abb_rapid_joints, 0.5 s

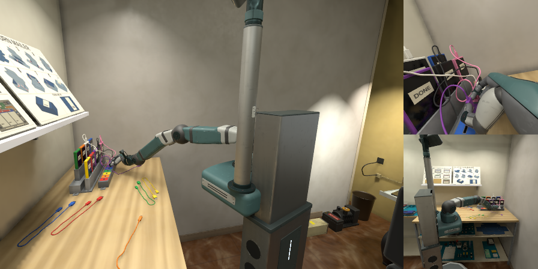R joints -25 86 42 -21 68, 830 405 51, 40 81 -44, 91 -39 12, 4, tips 18 34 107, 18 60 108, 7 45 62. Torso joints 650. Base. Camera -462 631 501, 79 -58 -20, -59 -81 3
MoveAbsJ [-25.3,85.5,42.1,-21.4,68.2], vmax, fine, tool0;
g_MoveTo 4.0;
Set_thumb [18.0,33.6,106.5];
Set_index [18.1,60.1,108.0];
Set_middle [6.6,45.1,62.5];
Set_torso [649.6];
Set_base [0.0,0.0,0.0];

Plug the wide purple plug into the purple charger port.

MoveAbsJ [-25.3,87.6,39.2,-20.1,68.4], vmax, fine, tool0;
g_MoveTo 0.5;
Set_thumb [21.0,56.6,92.5];
Set_index [23.1,39.1,94.0];
Set_middle [6.6,45.1,62.4];
